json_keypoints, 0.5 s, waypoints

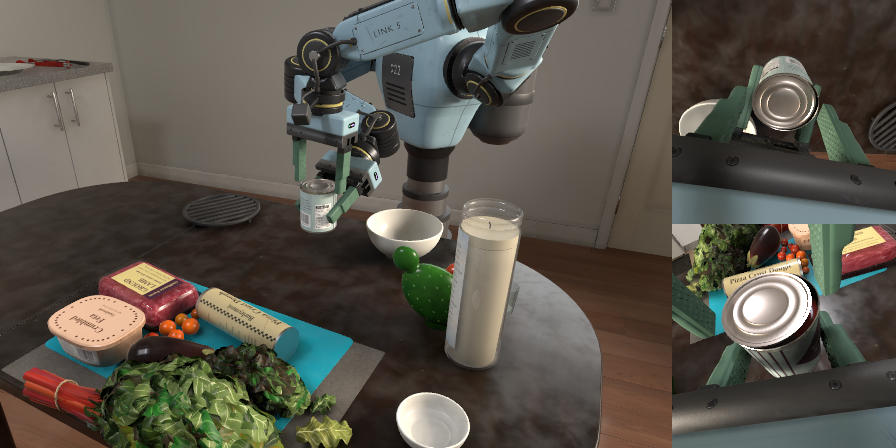R 417 284 133, 79 39 -47, 44 -90 0, 64. L 413 287 189, 3 -5 -100, 54 -84 6, 74. Camera 704 1031 483, -36 -83 -43, -92 40 0
{"right": {"points": [321.5, 237.0, 189.1, 398.1, 321.2, 132.6, 435.2, 246.0, 132.9]}, "left": {"points": [408.8, 293.2, 308.8, 438.0, 247.7, 191.9, 387.3, 326.6, 186.2]}}

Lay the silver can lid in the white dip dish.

{"right": {"points": [321.5, 236.9, 189.8, 400.3, 316.7, 133.4, 432.7, 250.1, 133.1]}, "left": {"points": [410.0, 291.9, 309.1, 435.9, 250.8, 191.3, 389.4, 323.0, 187.2]}}
